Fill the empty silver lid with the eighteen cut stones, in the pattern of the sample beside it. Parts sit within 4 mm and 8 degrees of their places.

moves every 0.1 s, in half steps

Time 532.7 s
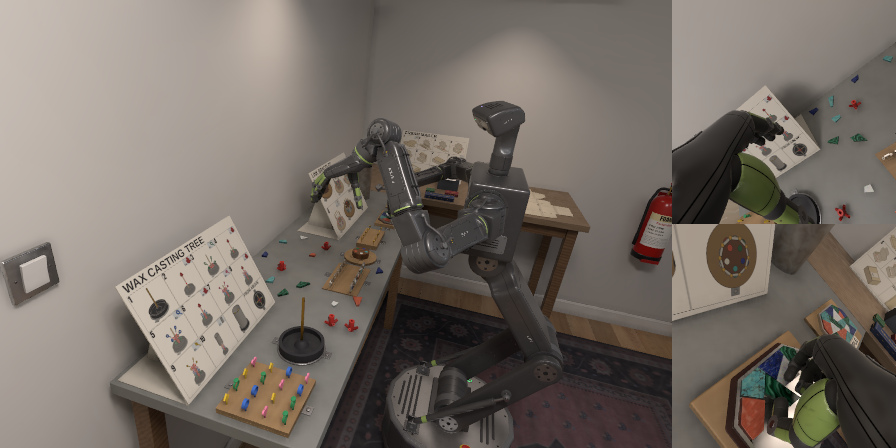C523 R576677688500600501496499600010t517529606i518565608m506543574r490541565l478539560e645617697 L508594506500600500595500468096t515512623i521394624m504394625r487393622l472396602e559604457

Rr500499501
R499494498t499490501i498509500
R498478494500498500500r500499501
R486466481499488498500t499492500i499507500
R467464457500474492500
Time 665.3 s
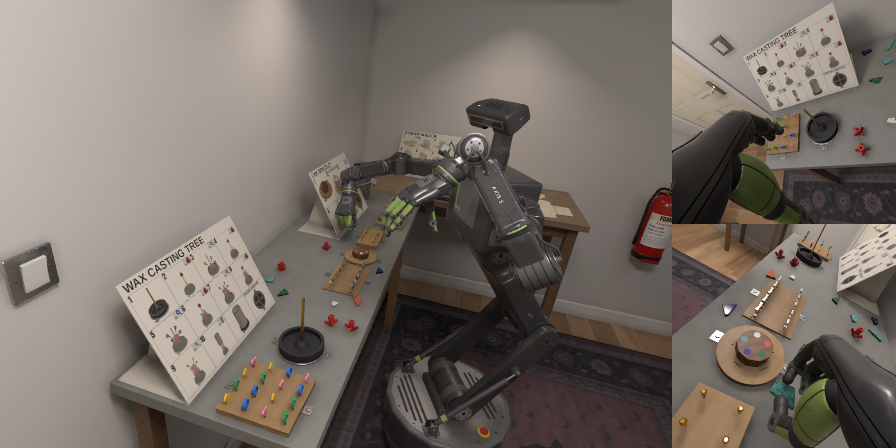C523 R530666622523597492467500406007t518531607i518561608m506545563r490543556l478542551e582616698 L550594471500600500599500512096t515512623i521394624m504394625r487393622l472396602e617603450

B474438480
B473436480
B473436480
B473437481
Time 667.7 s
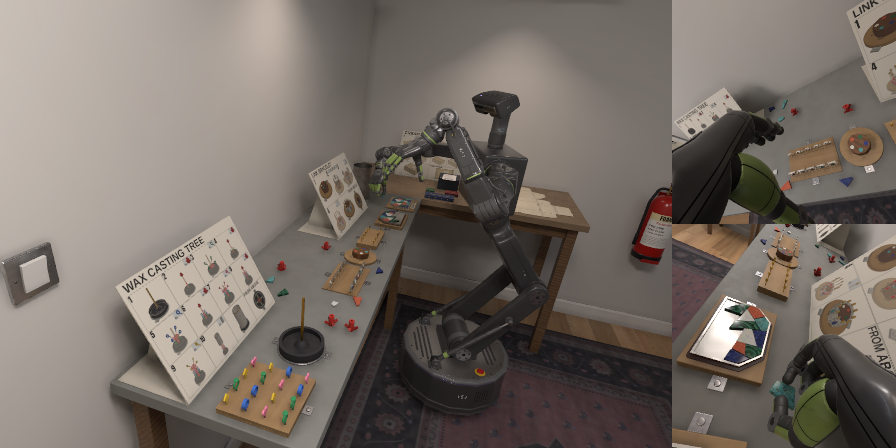C523 R569666723521597488451500413007t518531607i518561608m506545563r490543556l478542551e633616789 L562594571500600500600500495096t515512623i521394624m504394625r487393622l472396602e625604538

R507502488500480500500
R511502480500468500500
R513500473500460500500
R515500466500452500500
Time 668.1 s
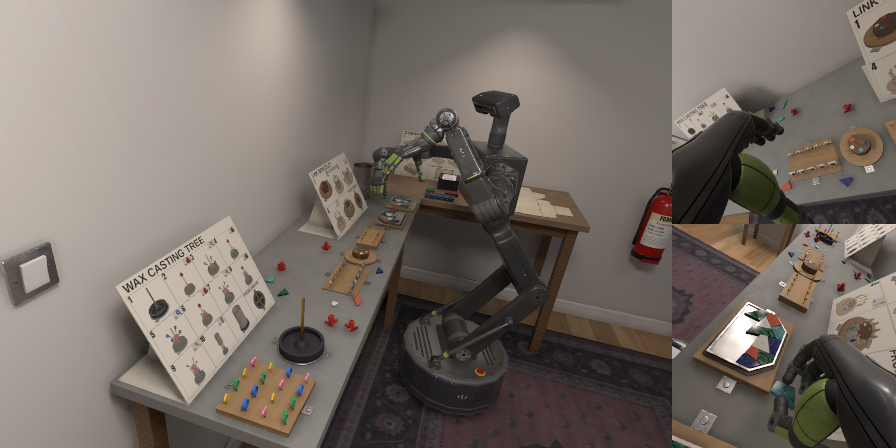C523 R571666719524597492472499404007t518531607i518561608m506545563r490543556l478542551e627618785 L562594571500600500600500495096t515512623i521394624m504394625r487393622l472396602e625604538

R516502462501446502500
R519502459502442499500
R519502459502440499500e443500454
R520502461500442500500e444498452
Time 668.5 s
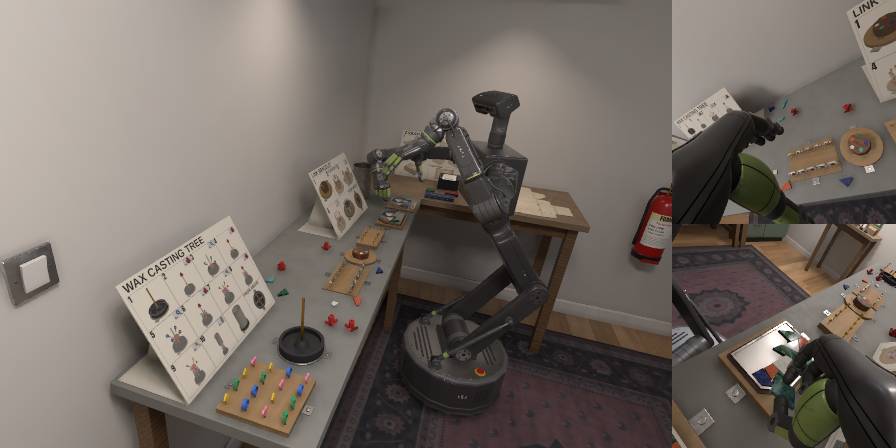C523 R575666711524597503515500401007t518531607i518561608m506545563r490543556l478542551e616620776 L562594571500600500600500495096t515512623i521394624m504394625r487393622l472396602e625603538

R520500461500442500500e448498450
R520502461500442500500e449498446
R518502461500442500500
R521504463500442500500
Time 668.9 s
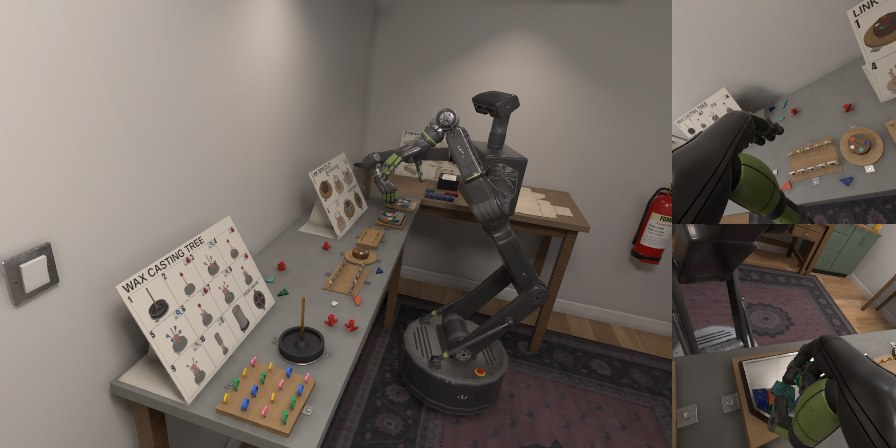C523 R578666702521597513557499418007t518531607i518561608m506545563r490543556l478542551e605621765 L562594571500600500600500495096t515512623i521394624m504394625r487393622l472396602e625604538

R521506463501442502500
R519514465502442501500
R516522470502444499500e466490441
R511528482500450500500e472480452
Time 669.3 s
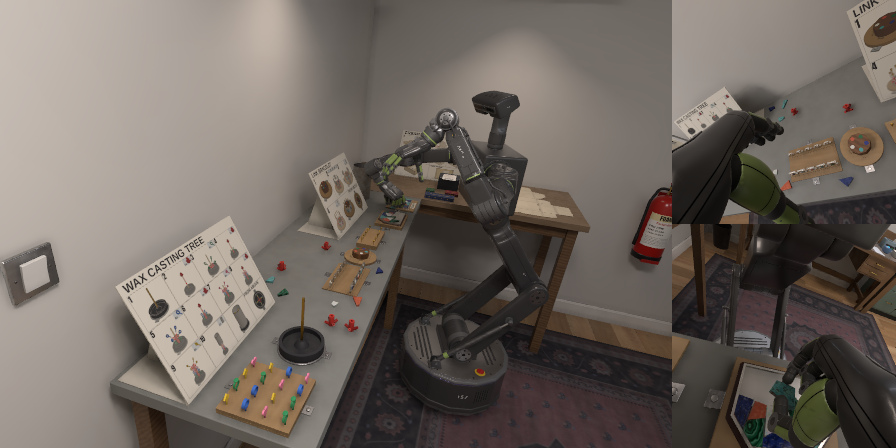C523 R582669695513597521587500450007t518531607i518561608m506545563r490543556l478542551e597621752 L562594571500600500600500495096t515512623i521394624m504394625r487393622l472396602e625603538

R508528491500458500500e479478464
R505524496500470500500e486484475
R504518499500482500500e491488482
R502512501500492500500e496490493
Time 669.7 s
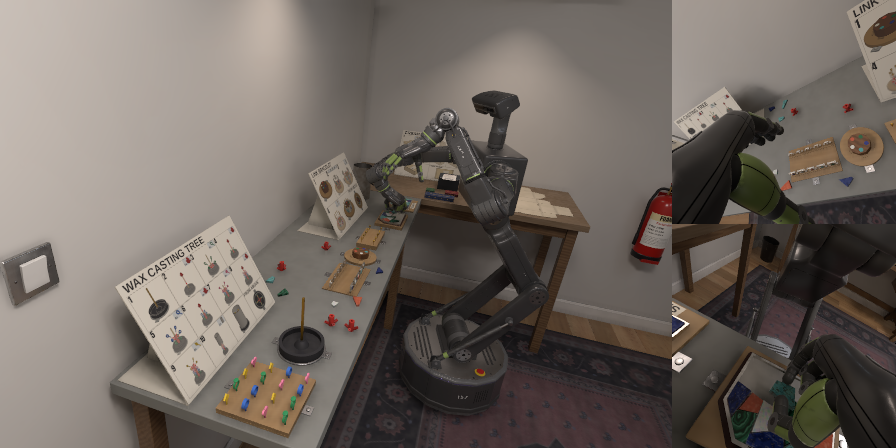C523 R582674693507597524596499473007t518531607i518561608m506545563r490543556l478542551e594618746 L562594571500600500600500495096t515512623i521394624m504394625r487393622l472396602e625603538

hold
hold
hold
R501502504499498502500
R502506508499494502500
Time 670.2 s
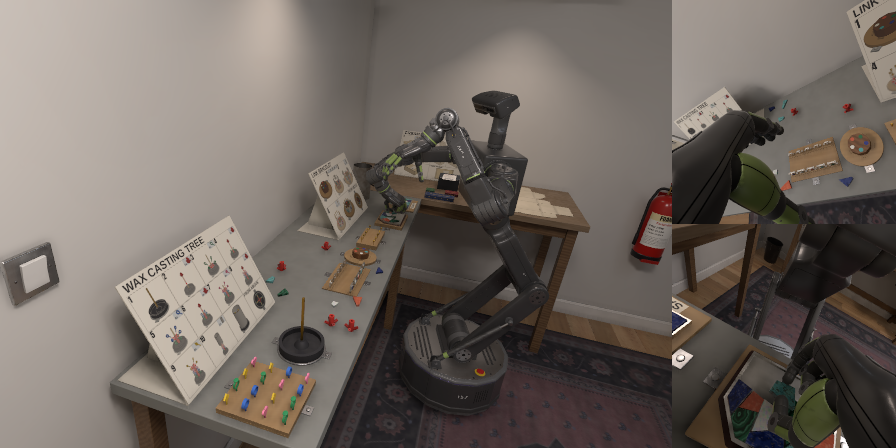C523 R582674694506597523597500474007t518531607i518561608m506545563r490543556l478542551e594618746 L562594571500600500600500495096t515512623i521394624m504394625r487393622l472396602e625604538

R503508512500492500500
R505510509500494500500
R504510505t499503498m500500501r500500501
R502508501
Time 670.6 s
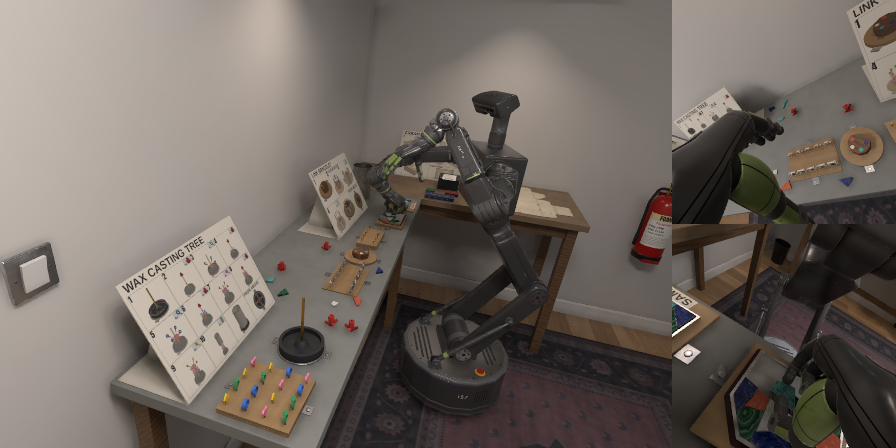C523 R583676695505597523598500478007t518531607i518561608m506545563r490543556l478542551e594618746 L562594571500600500600500495096t515512623i521394624m504394625r487393622l472396602e625604538

R501508502
R500508500
R498506499
R498502499
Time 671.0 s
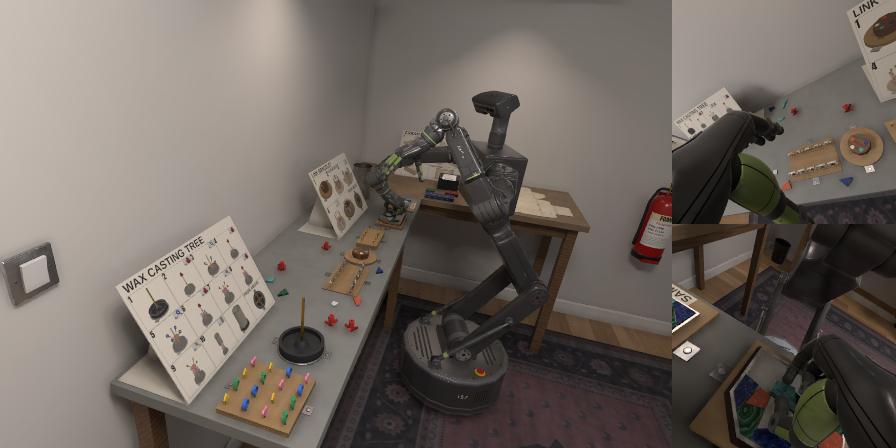C523 R582677695505597523598500478007t517531607i518561608m506545564r490543557l478542551e594619746 L562594571500600500600500495096t515512623i521394624m504394625r487393622l472396602e625604538

R498502499
R498502499
R498500501
hold
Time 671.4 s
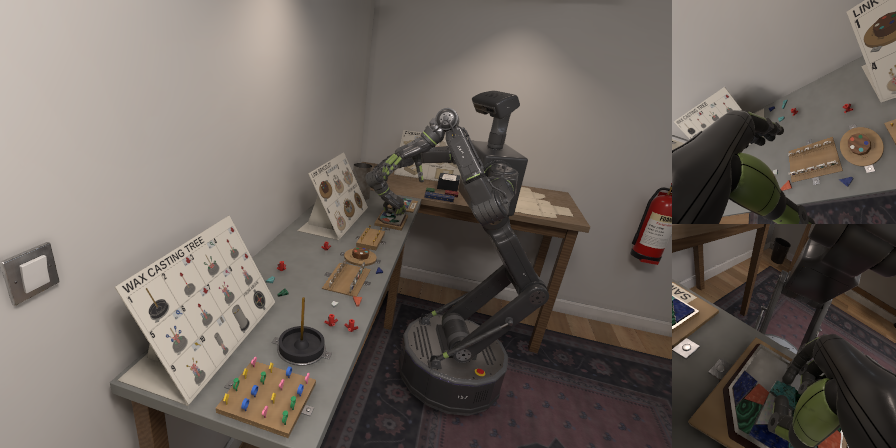C523 R581677694505597524598500478007t517531607i518561608m506545564r490543557l478542551e594619745 L562594571500600500600500495096t515512623i521394624m504394625r487393622l472396602e625604538

hold
hold
hold
R503502503
hold
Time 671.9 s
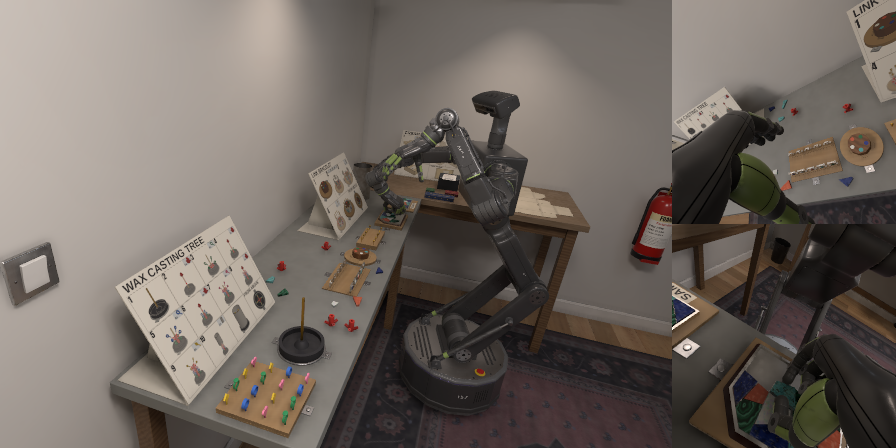C523 R581677694505597524598500478007t517531607i518561608m506545564r490543557l478542551e594619745 L562594571500600500600500495096t515512623i521394624m504394625r487393622l472396602e625604538

R503504503i501496498
Rt500501499i500498499
Rt500499500i500501500
Rt500496500i499503500
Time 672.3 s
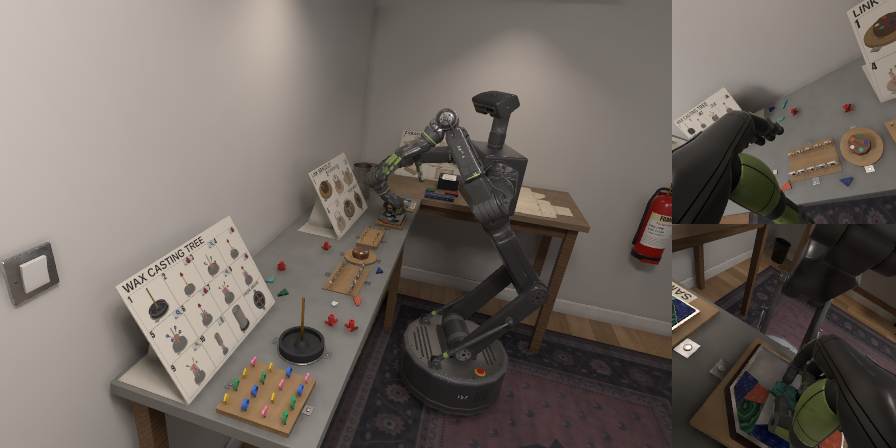C523 R581677694505597524598500478007t517531607i518561608m506545564r490543557l478542551e594619745 L562594571500600500600500495096t515512623i521394624m504394625r487393622l472396602e625604538

Ri500504500
Rt500499500m500499503r500499502l500499501
Rm500500506r500497504l500500503
Rm500500506r500498506l500499503
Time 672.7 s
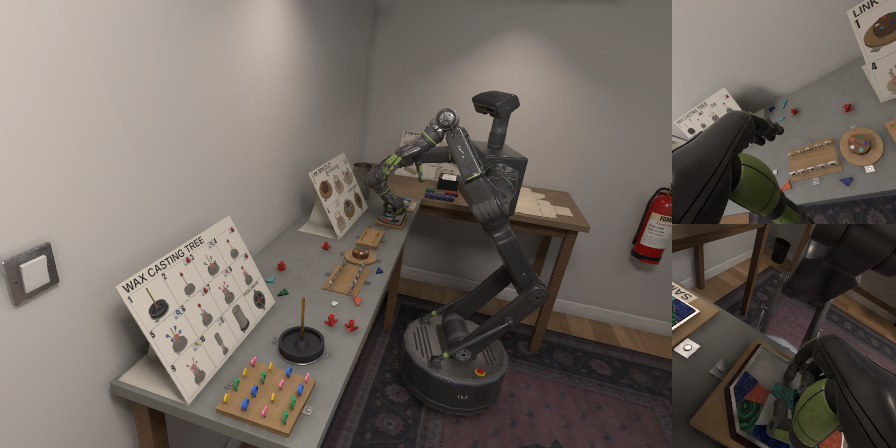C523 R581677694505597524598500478011t517528607i518565608m506544567r490541559l478541552e594619745 L562594571500600500600500495096t515512623i521394624m504394625r487393622l472396602e625604538

Ri500500499m500500506r500499505l501497504
Rm500499504r500500504l501498505
Rm500499503
R502498501t500496500i499504500r500500502
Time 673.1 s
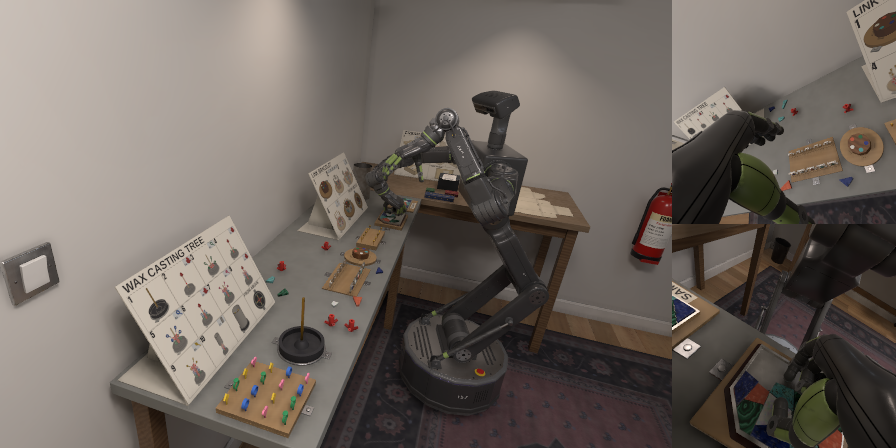C523 R581677694505597524598500478010t517529607i518565608m506544573r490540565l479539558e594619745 L562594571500600500600500495096t515512623i521394624m504394625r487393622l472396602e625604538

R501486502496502501500m500500501l500500501
R498468501492506502500l500500501
R488452495487510504500
R476446488481514506500
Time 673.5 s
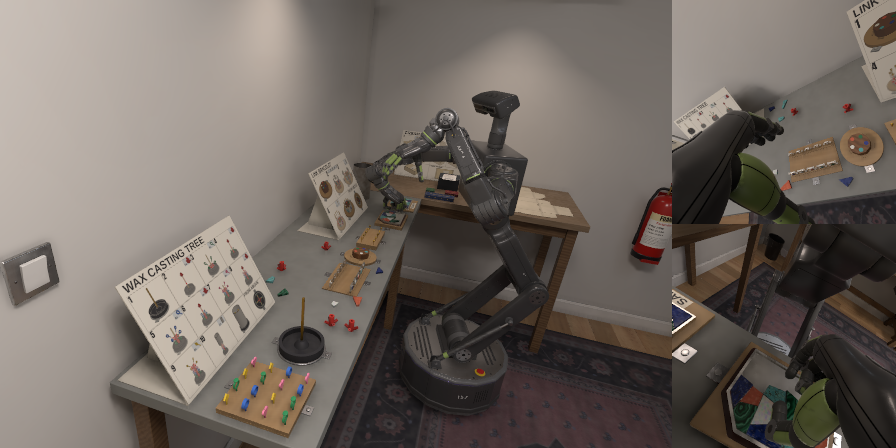C523 R580671693504598518597500474016t517525607i517569608m506544574r490540566l479539559e595616748 L562594571500600500600500495096t515512623i521394624m504394625r487393622l472396602e625604538

R457466479479516506500
R446490472479516506500e491492482
R453502474483512505500
R468502482489508505500
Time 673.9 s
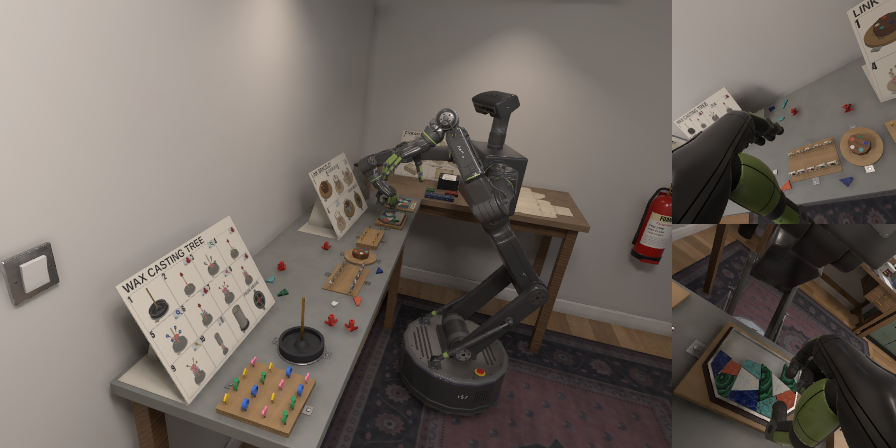C523 R569666687502600503593499463016t517525607i517569608m506544574r490540566l479539559e594615746 L562594571500600500600500495096t515512623i521394624m504394625r487393622l472396602e625604538

R487502491495504504500
hold
hold
hold
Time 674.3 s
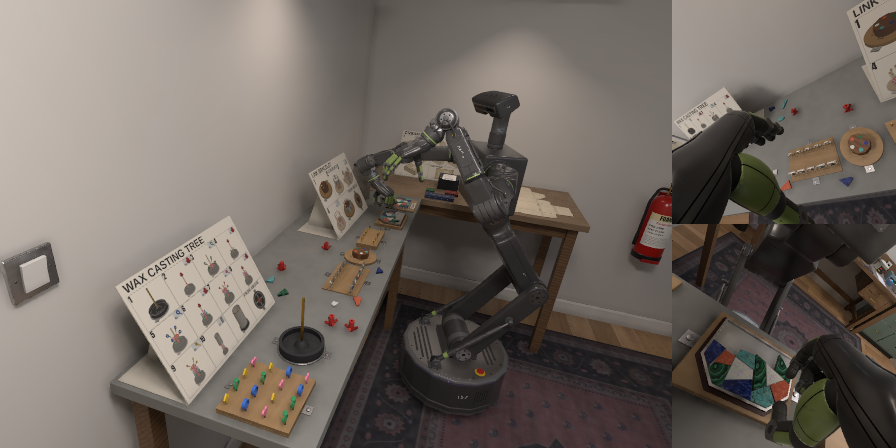C523 R567666686500600500592500462016t517525607i517569608m506544574r490540566l479539559e593615745 L562594571500600500600500495096t515512623i521394624m504394625r487393622l472396602e625604538

hold
B502504503
B507511509
B512520516
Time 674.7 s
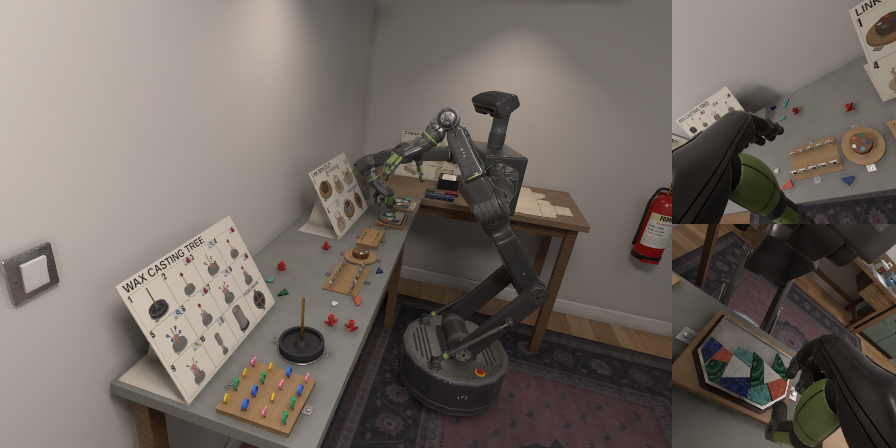C523 R566666684500600500593500463016t517525607i517569608m506544574r490540566l479539559e591615742 L562593569500600500600500496096t515512623i521394624m504394625r487393622l472396602e625604535

R496502495500500500500 B516528522
B519535527
B523542532
B526547537
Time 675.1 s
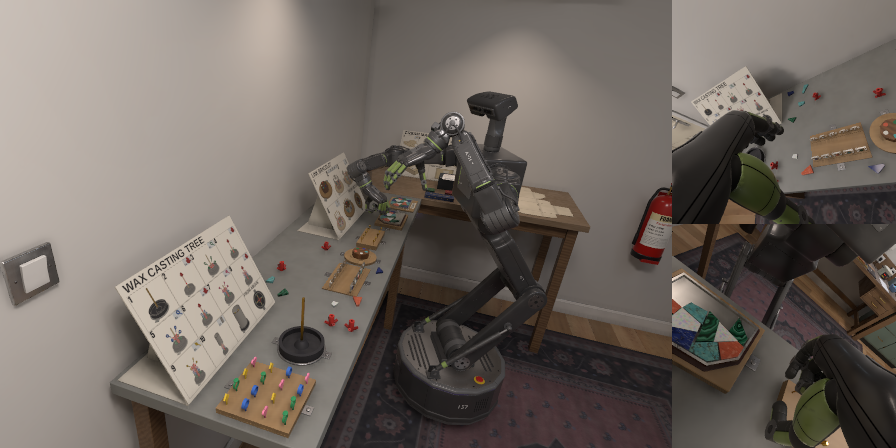C523 R555666660500600500596500470016t517525607i517569608m506544574r490540566l479539559e576615720 L561594545500600500600500504096t515512623i521394624m504394625r487393622l472396602e626604517

B528551541
B530555543
B531558545
B531559546
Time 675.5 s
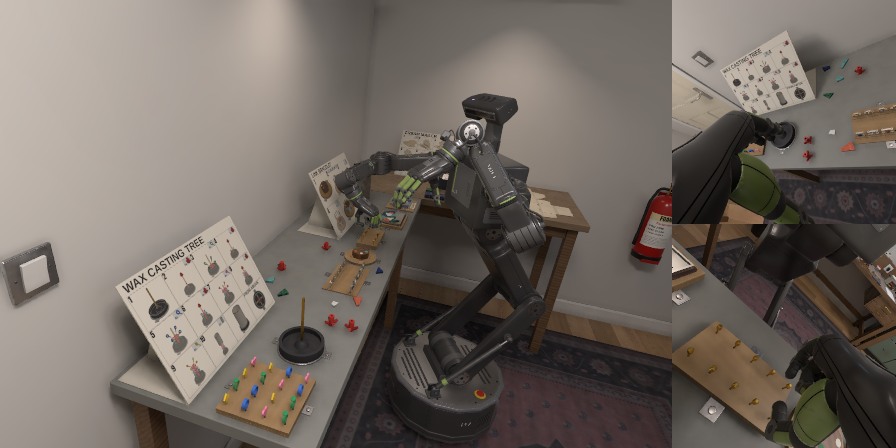C523 R543666620500600500599500483016t517525607i517569608m506544574r490540566l479539559e555615683 L563594507500600500598500517096t515512623i521394624m504394625r487393622l472396602e632604488

B532559547
B531558546
B530556544
B528553541
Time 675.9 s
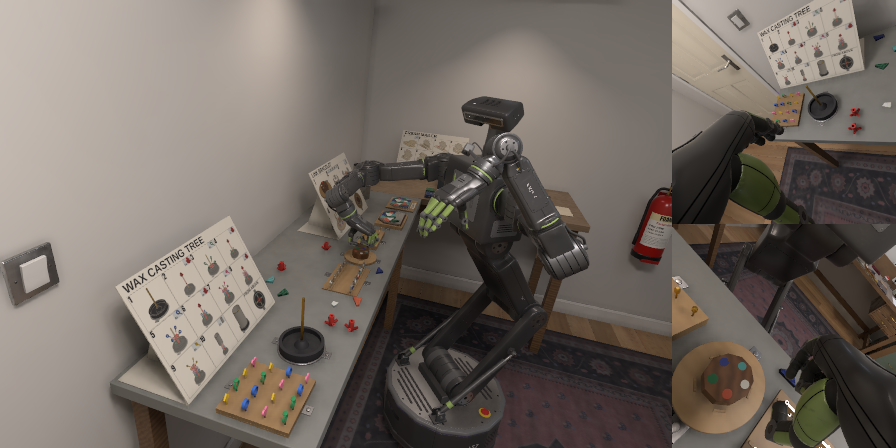C523 R536666576500600500600500497016t517525607i517569608m506544574r490540566l479539559e539615641 L572594467500600500595500531096t515512623i521394624m504394625r487393622l472396602e643604459

B526548538
B524543533
B521537528
B517529523
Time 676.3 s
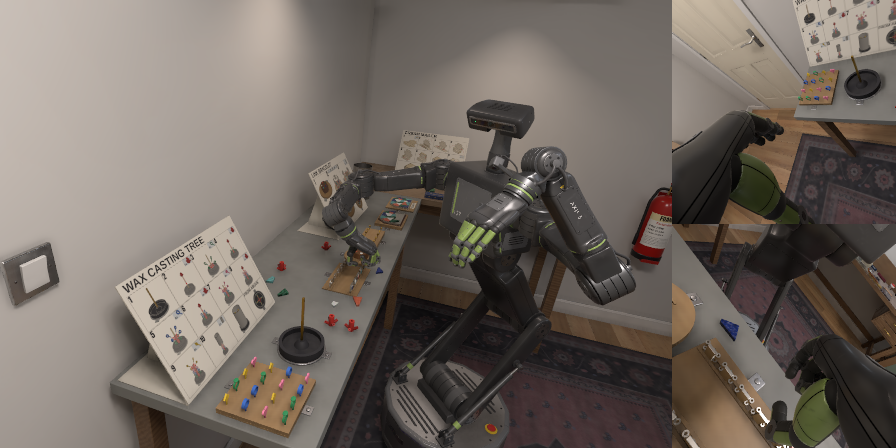C523 R534666542500600501600500508016t517525607i517569608m506544574r490540566l479539559e531615608 L582595437500600501591500541096t515512623i521394624m504394625r487393622l472396602e653604438

B512521518
B507513511
B503506504
hold
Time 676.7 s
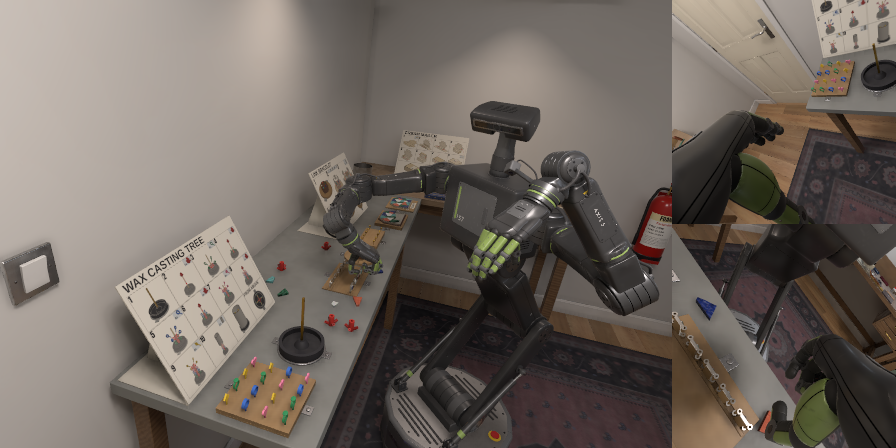C523 R535666532500600500599500511016t517525607i517569608m506544574r490540566l479539559e529615597 L587594429500600500590500544096t515512623i521394624m504394625r487393622l472396602e657603431

hold
hold
hold
hold
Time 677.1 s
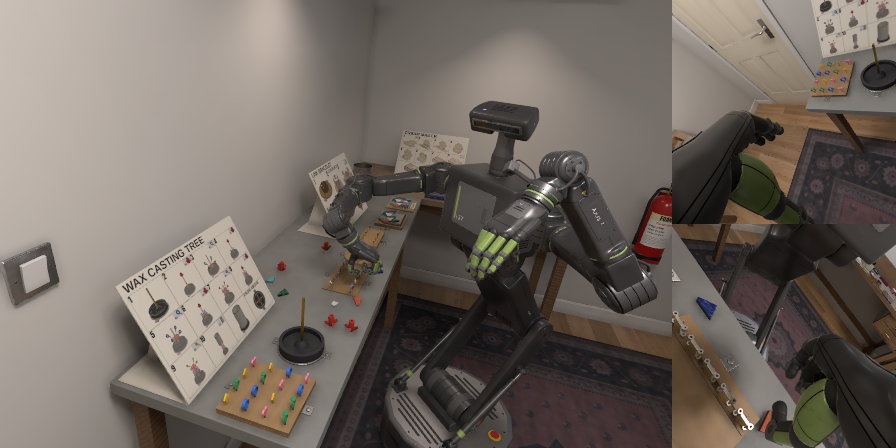C523 R535666532500600500599500511016t517525607i517569608m506544574r490540566l479539559e529615597 L586594429500600500590500544096t515512623i521394624m504394625r487393622l472396602e657604431

hold
hold
hold
R497502488500502500500
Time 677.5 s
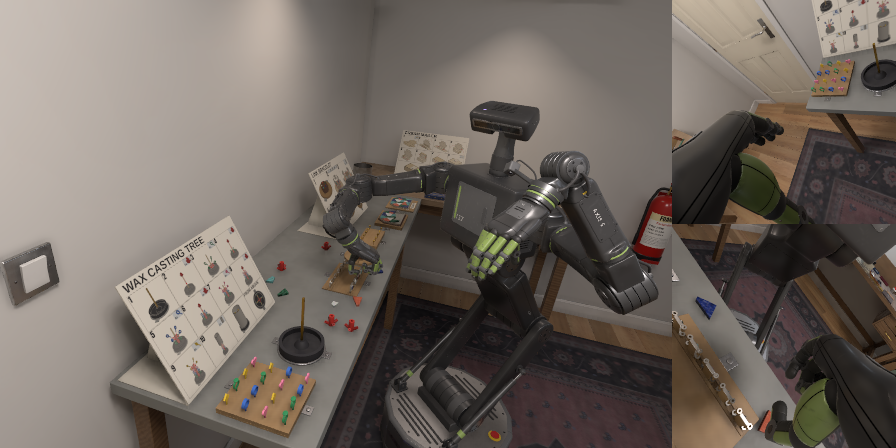C523 R535666532500600500599500511016t517525607i517569608m506544574r490540566l479539559e529615597 L586594429500600500590500544096t515512623i521394624m504394625r487393622l472396602e657604431

R492504471500504500500
R486514458500506500500
R485528454500510500500
R489548470500510500500
